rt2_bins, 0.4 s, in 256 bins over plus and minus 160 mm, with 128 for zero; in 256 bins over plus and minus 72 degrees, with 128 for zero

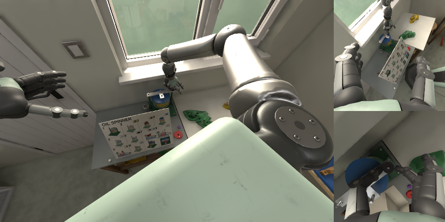R 611 -409 217, 14 -24 -96, -78 -62 5, 27, tips 0 -25 144, 23 78 145, 0 20 145, -23 78 145. L 456 86 587, 23 -78 -58, -97 -15 -18, 126, tips 0 76 145, 23 -74 147, 0 -74 147, -23 -74 147. Base. Camera 114 -40 840, 46 -30 -84, -54 -84 0

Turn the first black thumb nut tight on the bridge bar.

0 128 126 126 129 128 202 197 128 128 128 128 138 122 128 130 129 128 137 123 128 128 128 128 128 128 0 128 128 128 128 128 128 128 128 128 128 128 128 128 128 128
